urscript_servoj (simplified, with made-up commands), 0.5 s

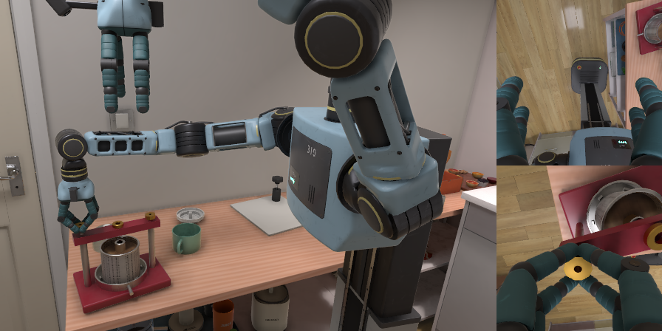R joints 75 25 -64 47 66 -95 -165, 624 -260 1019, 0 0 -100, -100 -5 0, 0, tips 19 -8 129, 19 6 129, -19 6 129, -19 -8 129. L joints 154 10 -134 57 -27 109 -58, 457 123 1414, 0 0 -100, 0 -100 0, 112, tips 19 66 131, 19 -66 131, -19 -66 131, -19 66 131. Torso joints 791. Base. Camera 423 655 1490, -25 -91 -32, -97 24 5
right: servoj([1.3136, 0.4377, -1.1097, 0.8267, 1.1601, -1.6581, -2.8713])
right: rq_move(255)
right: set_thumb([0.019, -0.008, 0.129])
right: set_index([0.019, 0.006, 0.129])
right: set_middle([-0.019, 0.006, 0.129])
right: set_ring([-0.019, -0.008, 0.129])
left: servoj([2.6840, 0.1712, -2.3308, 0.9956, -0.4670, 1.8940, -1.0065])
left: rq_move(0)
left: set_thumb([0.019, 0.066, 0.131])
left: set_index([0.019, -0.066, 0.131])
left: set_middle([-0.019, -0.066, 0.131])
left: set_ring([-0.019, 0.066, 0.131])
set_torso([0.791])
set_base([0.000, 0.000, 0.0000])

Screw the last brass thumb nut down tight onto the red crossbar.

right: servoj([1.3001, 0.4293, -1.1120, 0.8079, 1.1545, -1.6372, -2.8797])
right: set_thumb([0.018, -0.003, 0.127])
right: set_index([0.019, -0.002, 0.126])
right: set_middle([-0.019, -0.002, 0.126])
right: set_ring([-0.019, 0.001, 0.125])
left: servoj([2.6775, 0.1665, -2.3315, 0.9848, -0.4677, 1.8967, -1.0098])
set_base([0.000, 0.000, 0.0001])
